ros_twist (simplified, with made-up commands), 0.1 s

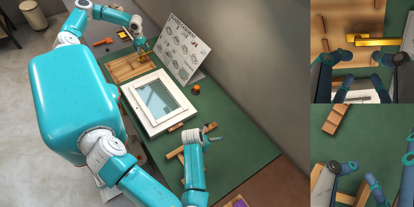R 442 -348 119, 47 -7 -88, -19 -98 -2, 16, tips 0 -14 123, 90 0 114, 0 15 123, -95 0 110. L 455 400 116, 11 -3 -99, 67 74 5, 44, tips 0 29 123, 29 0 123, 0 -29 123, -28 0 123. Base. Camera 92 -493 967, 25 47 -85, 89 -46 1

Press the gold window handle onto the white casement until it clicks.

right_twist: {linear: {x: 0.000, y: 0.000, z: 0.000}, angular: {x: 0.00, y: 0.00, z: 0.00}}
right_gripper: {position: 0.015}
right_thumb: {thumb_x: 0.000, thumb_y: 0.000, thumb_z: 0.000}
right_index: {index_x: 0.000, index_y: 0.000, index_z: 0.000}
right_middle: {middle_x: 0.000, middle_y: 0.000, middle_z: 0.000}
right_ring: {ring_x: 0.000, ring_y: 0.000, ring_z: 0.000}
left_twist: {linear: {x: 0.021, y: 0.051, z: -0.077}, angular: {x: 0.08, y: 0.34, z: 0.00}}
left_gripper: {position: 0.045}
left_thumb: {thumb_x: 0.000, thumb_y: 0.000, thumb_z: 0.000}
left_index: {index_x: 0.000, index_y: 0.000, index_z: 0.000}
left_middle: {middle_x: 0.000, middle_y: 0.000, middle_z: 0.000}
left_ring: {ring_x: 0.000, ring_y: 0.000, ring_z: 0.000}
cmd_vel: {linear: {x: 0.000, y: 0.000}, angular: {z: 0.00}}
